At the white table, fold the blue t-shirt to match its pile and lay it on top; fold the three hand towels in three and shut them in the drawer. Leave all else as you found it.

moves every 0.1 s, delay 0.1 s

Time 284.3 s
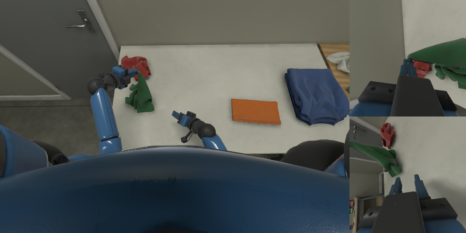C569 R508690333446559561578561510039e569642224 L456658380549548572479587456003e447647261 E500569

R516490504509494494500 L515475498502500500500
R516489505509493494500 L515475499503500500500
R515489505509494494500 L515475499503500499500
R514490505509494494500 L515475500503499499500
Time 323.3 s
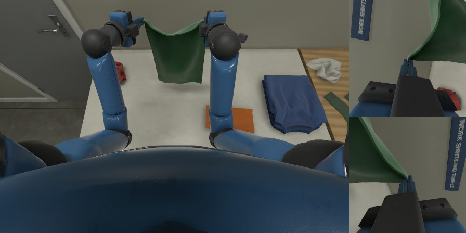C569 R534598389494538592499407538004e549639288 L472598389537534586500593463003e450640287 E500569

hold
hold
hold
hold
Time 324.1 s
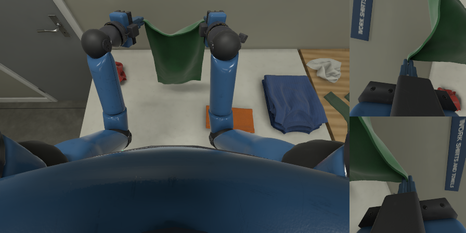C569 R534598389494538592499407538004e549639288 L472598389537534586500593463003e450640287 E500569

hold
R503500511499500500500 L500499509499500500500
R506501522498501500500 L500499519498499501500
R509502526497501500500 L500500523496499501500
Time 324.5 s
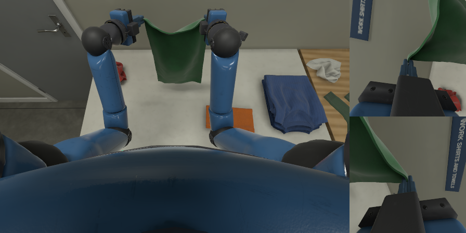C569 R535598394494539592500408539004e549638292 L472598393536536586500592462003e450638292 E500569

R509505524495500500500 L500502520494498501500
R507513510492500500500 L499510506492497502500
R505521492491501500500 L499518490491497502500
R503525479491501500500 L498522478491498501500
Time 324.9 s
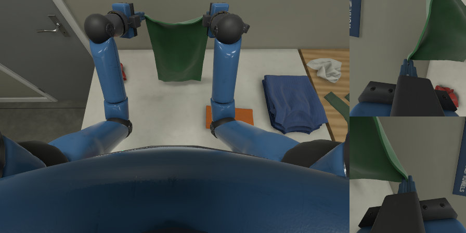C569 R538604398495549587500413549004e550636294 L472603395532546583500587451003e451636294 E500569

R501525474492500500500 L498523472491498501500
R499523472493500500500 L499522471492499501500
R499521472494500500500 L500520472494500501500
R500520472494500500500 L500519472494500500500
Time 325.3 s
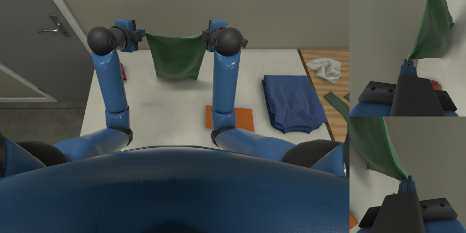C569 R538615387495558581500418558004e551640287 L471612384530555578499582442003e451640287 E500569

R500520472494500500500 L500519472494500500500
R500520471494500500500 L500519472494501500500
R500520471494500500500 L500520472494501500500
R500521472494500500500 L500521472494500500500
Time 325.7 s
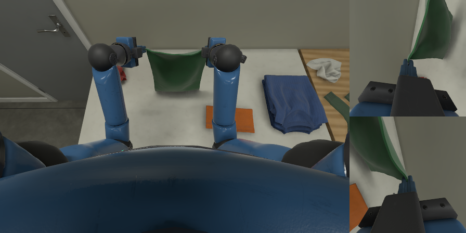C569 R538624374495565576500424565004e553644276 L471621371531562572499576435003e451644275 E500569

R500521473494500500500 L500521473494500500500
R500522473494500500500 L500522474494500500500
R500523474494500500500 L500522474494500500500
R500523474494500500500 L500522474494500500500
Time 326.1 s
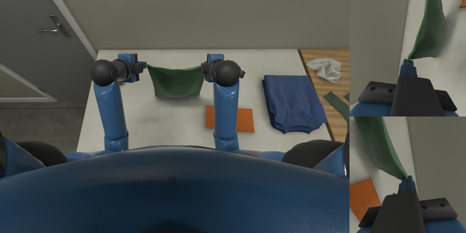C569 R538634362495571570500430571004e555646264 L471631360531568567499570429003e450646263 E500569

R500522474494500500500 L500522475494500500500
R500523474494500500500 L500523475494500500500
R500523474493500500500 L500523475493500500500
R500524475493500500500 L500523475493500500500
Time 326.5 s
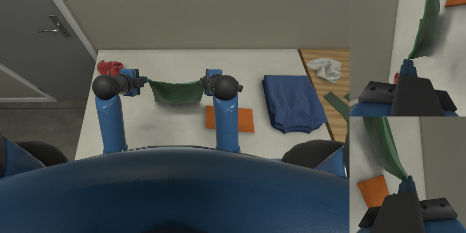C569 R538644351495577563500437578004e558647253 L471641349531574560500563423003e450647251 E500569

R500524475493500500500 L500523475493500500500
R500524475493500501500 L500524475492500500500
R499524475493500501500 L500524476492500500500
R500525474492500500500 L500524476493500500500
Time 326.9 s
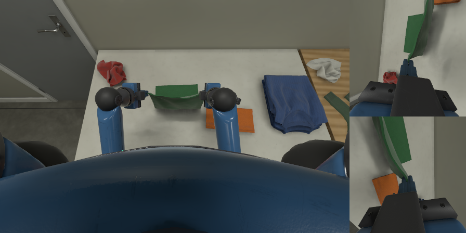C569 R538655340495583555501445584004e561646242 L471652338531580552500554416003e449646239 E500569

R500525474492500500500 L500524476493500500500
R500524475493499500500 L500524476492500500500
R500524475493499500500 L500524476492500500500
R500525475492500500500 L500524475493500500500
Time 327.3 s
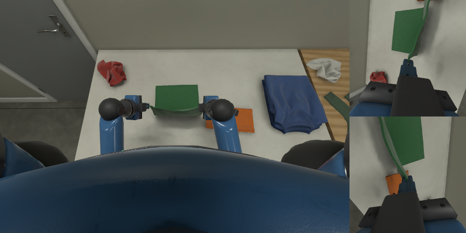C569 R538666328494589545500455589004e565644232 L471662327531585542500545410003e448644229 E500569

R500525475492500500500 L500524475493500500500
R500524475492500500500 L499524476492500500500
R500524476493500500500 L499524477492500500500
R499522479494500500500 L500521479493500500500
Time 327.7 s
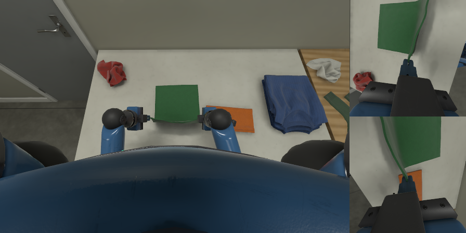C569 R538677318495594535500465594004e568642225 L471673316531589533500534406003e448641220 E500569

R500519481494500500500 L500518482494501500500
R500514485495500500500 L500514486496501500500
R500509490496500500500 L500510491497500500500
R500505495 L500505495
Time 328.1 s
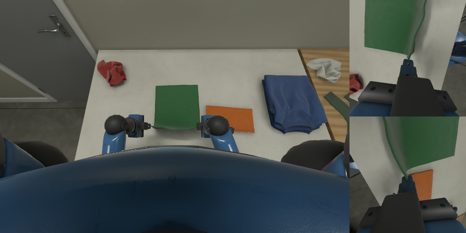C569 R538683311495596528500472596004e570641222 L471680310531591526499528404003e447640216 E500569

hold
hold
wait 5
R500500501
R500502504499500500500 L500502504498500500500
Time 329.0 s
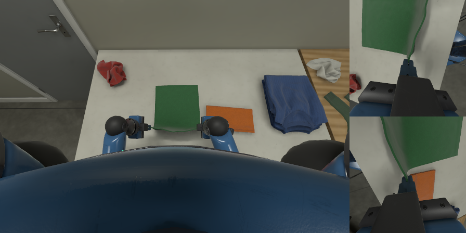C569 R538684311495596527500473596004e570641222 L471680310531591526499528404003e447639216 E500569

R499504508497500500500 L499504510496499501500
R499507514494500500500 L499507516494499501500
R499509519492500500500 L499509520492500502500
R499509520491500500500 L499509521491500502500
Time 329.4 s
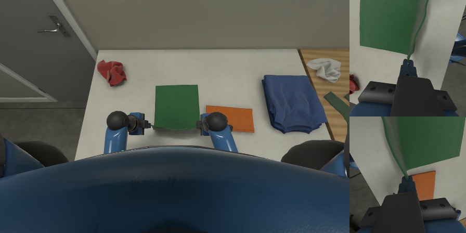C569 R538686315495598521500479598004e565644231 L471682315530593520500521402003e448644227 E500569

R500509520491500500500 L500509521491499501500
R500509519492500500500 L500510520491499501500
R500509518492500500500 L500510519491500501500
R501510518491500500500 L500510519491500501500
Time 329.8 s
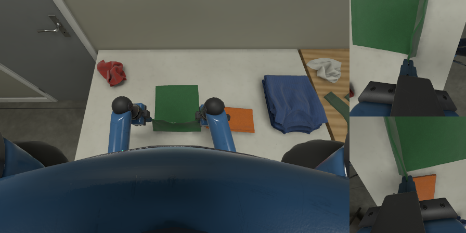C569 R538690324495600508500492600004e560647244 L471687324528596507500508400003e449647243 E500569

R501510518491500500500 L501510520491500501500
R501510518491500500500 L501511520491500501500
R500510518491500500500 L501512519491500501500
R501510518491500500500 L501512518491500501500
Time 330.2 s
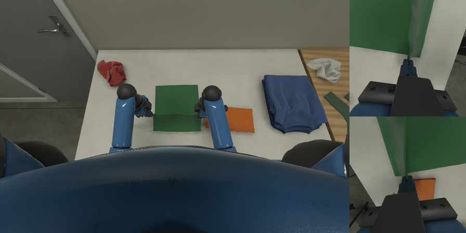C569 R538695332495600494500506600004e556647259 L471692332526596494500493400003e450647259 E500569

R501510517491500500500 L501512517491500501500
R501511516491500500500 L500513517491500500500
R501513516491500500500 L500514517491500500500
R501513515491500500500 L500515516491500501500
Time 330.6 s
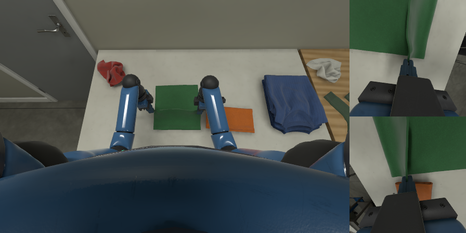C569 R538700339495598480500520598004e554644274 L471698340526594480500479402003e451644274 E500569

R501513515491500500500 L500516515491500501500
R501514514491500500500 L501516515491500501500
R500514513491500500500 L501516514491500502500
R500513511491500500500 L500515511491501502500
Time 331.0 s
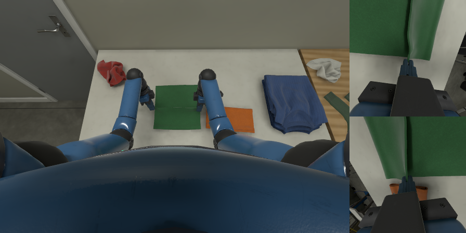C569 R539707346494594466500534594004e553639289 L472705347524591466500465406003e452639290 E500569

R500511509492500500500 L499514509492501501500
R500509507495500500500 L499511506495500501500
R500506504497500500500 L500507504497500501500
R500502501498500500500 L500503501498500500500
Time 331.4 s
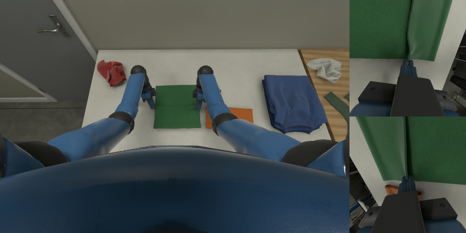C569 R539712349494590456500544590004e552633300 L471711350523587457500455410003e453632301 E500569

hold
hold
hold
R500500500
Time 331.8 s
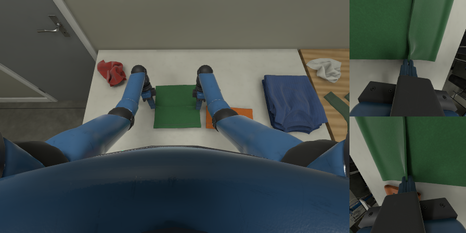C569 R539712350494589455500545589004e551633302 L471711351523587456500455411003e453632302 E500569

hold
R500499501501500500514 L500500501501501501515
R501498503503500499500 L501499502503501502500
R501497507505500499528 L501498505505501502529
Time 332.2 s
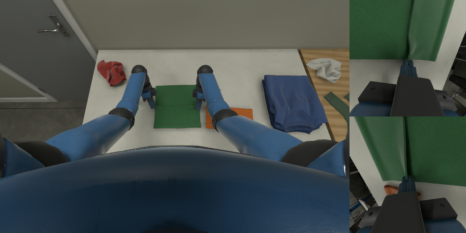C569 R539712350495590457500543590004e552633300 L472711351521588458500457410003e454632301 E500569

R500496511508500499500 L500497508508501502500
R500495514510500499534 L500496511509501502531
R500495515510499499500 L501496513510501503500
R499495516509499499500 L501495514510501504500
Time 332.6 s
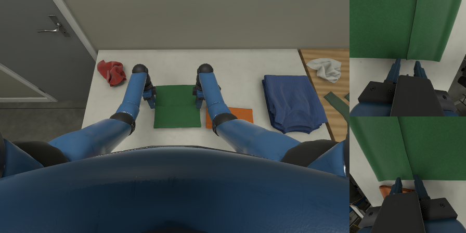C569 R539710356496595469500531595040e552635297 L472710356517594469500469405041e454635297 E500569

R499494516510500498500 L501494515510501504500
R499494516509500499500 L503493515509501504500
R499494516508500499500 L503493515508501504500
R499493518507500499500 L503494516507501504500
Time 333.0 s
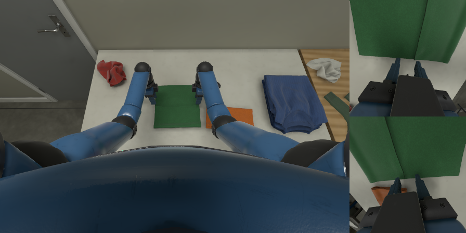C569 R538707363498598482500518598040e551636296 L473707363511598482500482402041e456636295 E500569

R498494518507499499500 L503494517506500504500
R497494518506499500500 L504494518506499503500
R497494519505499500500 L504494517506500503500
R498494520505499499500 L504493518505500503500
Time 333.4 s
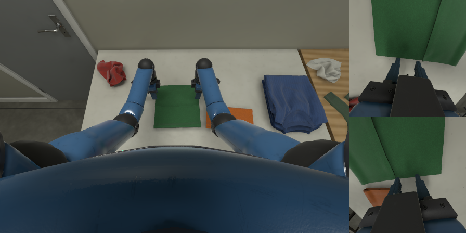C569 R537705372499600491499509600040e550634299 L474705370505599491501491400041e458634298 E500569

R498493520505499499500 L504493518504499503500
R497493520505499500500 L505494519504499502500
R496494520504499500500 L505494519504499502500
R497495520503499500500 L505494518503499502500
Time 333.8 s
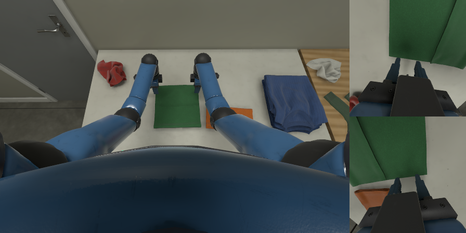C569 R536702381500600498498502600040e549631304 L476702379502600497502497400041e460631303 E500569

R497495518 L504495517502499502500
R498496515502500500500 L503496514502500501500
R498497511 L503497510
R499498506 L502498506
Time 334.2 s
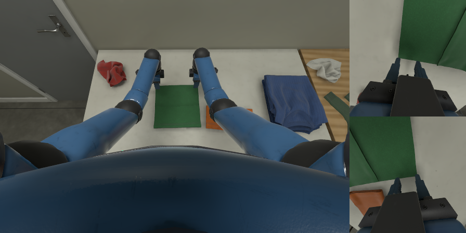C569 R535701387500600500497500600040e548626310 L478700385500600499503499400041e462627308 E500569

hold
R500499500500499500500
hold
R500499500500500500500
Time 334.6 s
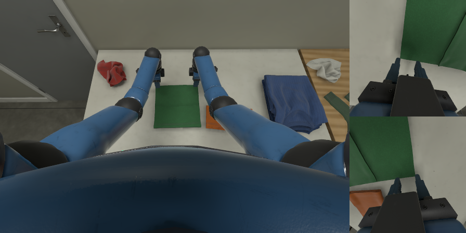C569 R535700388500600500497500600040e548625311 L478700386500600500503500400041e462626309 E500569

hold
R500501500
R500505500e500505500 L500505500e500506499
R500513500e500514500 L500513499e500514499
R500520499e500520500 L500520499e500520500
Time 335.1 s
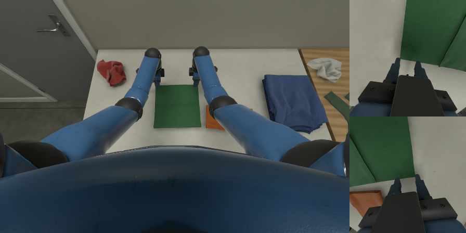C569 R535700388500600500497500600040e548625311 L478700386500600500503500400041e462626309 E500569

R500522500e500521500 L500522500e500521500
R500520500e500521500 L500519501e500521500
R500513500e500517499 L500513501e500517499
hold
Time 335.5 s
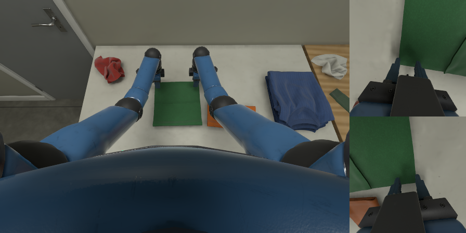C569 R535700388500600500497500600040e548625310 L478700386500600500503500400041e462626309 E500569

L500500499
hold
hold
hold
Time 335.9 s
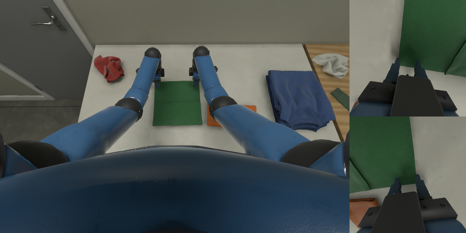C569 R535700388500600500497500600040e548625311 L478700386500600500503500400041e462626309 E500569

R500503500 L500503500500499500500
R500505500 L500505500
R500505500 L500505500
R500505500 L500505500
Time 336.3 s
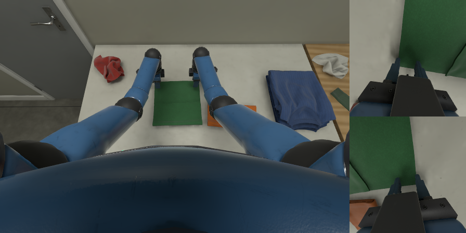C569 R535702388500600500497500600040e548625311 L478702386500600500504500400041e462626309 E500569

R500505500 L499506500
R500505500 L499505500
L500503500501500501500
hold
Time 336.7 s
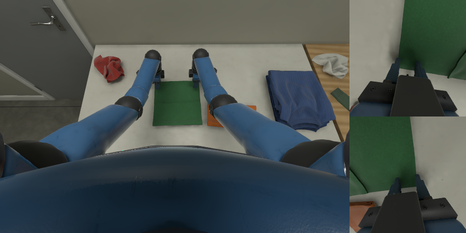C569 R535704388500600500497500600040e548624312 L478704386500600500504500400041e462625310 E500569

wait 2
R500500499
hold
L499500499
hold
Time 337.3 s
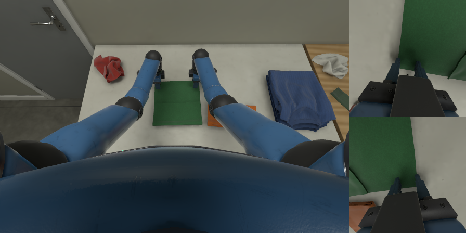C569 R535704388500600500497500600040e548624312 L478704386499600501504501400041e462626310 E500569

hold
hold
R500501500 L500500500
R500503500 L500501500
R500504500 L500502500
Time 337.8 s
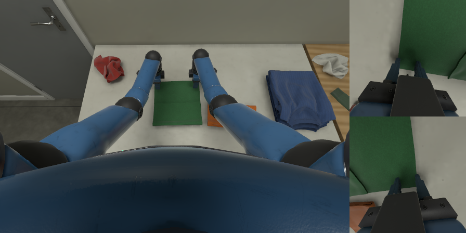C569 R535704388500600500497500600040e548624312 L477704386499600501504501400041e462625310 E500569

R500504500
R500506500 L500501500
R500507500 L500502500
R501506499500500500492 L500502500500500500491
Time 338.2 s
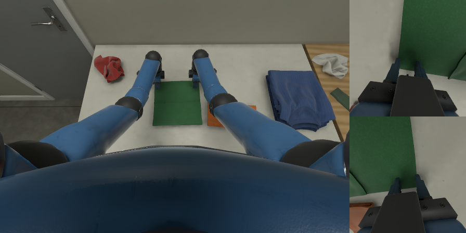C569 R535705389500600500497500600040e548623314 L477704386499600501504501400041e462625311 E500569

R501506498 L500502500
R500506497500500500490 L500503499499500500490
R500506496 L500503498
R501506496500500500490 L500503497
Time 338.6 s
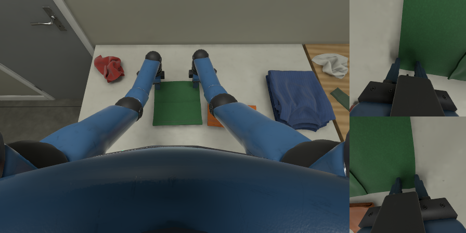C569 R535705388500600501497499600031e548624312 L477705386499600500504500400033e462626310 E500569

R501507495499500500490 L500503497500500500490
R501507496499500500494 L500503497500500500490
R501506496 L500503498500500500495
R501507496500500500494 L500503498500500500490
